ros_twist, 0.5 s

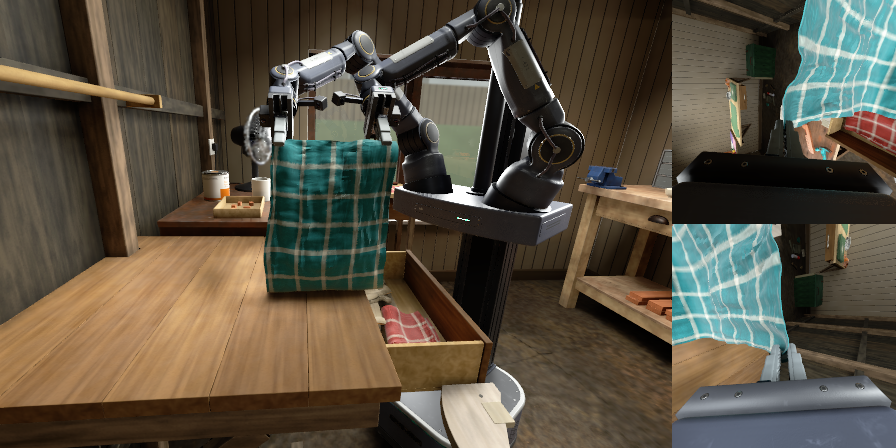R 667 -86 1126, 45 68 -58, 32 48 81, 10. L 493 33 1138, 45 68 -58, -32 -48 -82, 2. Base. Camera 987 471 1156, -62 -73 -28, -77 64 4

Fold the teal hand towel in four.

right_twist: {linear: {x: 0.000, y: 0.001, z: 0.000}, angular: {x: 0.00, y: 0.00, z: 0.00}}
right_gripper: {position: 0.006}
left_twist: {linear: {x: 0.000, y: 0.000, z: 0.000}, angular: {x: -0.01, y: 0.02, z: 0.00}}
left_gripper: {position: 0.000}
cmd_vel: {linear: {x: 0.000, y: 0.000}, angular: {z: 0.000}}
